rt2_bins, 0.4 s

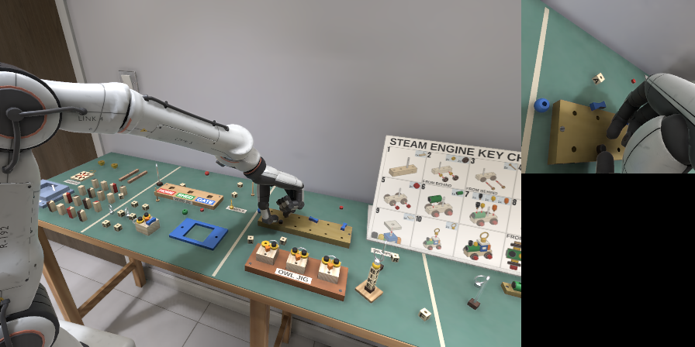R 548 -373 31, -18 -21 -96, 77 -64 0, 9, tips 24 45 155, 25 89 157, 9 62 105, -14 57 94, -30 55 84. Camera -124 -455 530, 87 19 -45, 23 -97 2

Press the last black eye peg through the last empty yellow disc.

0 128 128 121 128 128 128 238 128 128 128 128 128 128 128 128 128 128 128 128 128 128 128
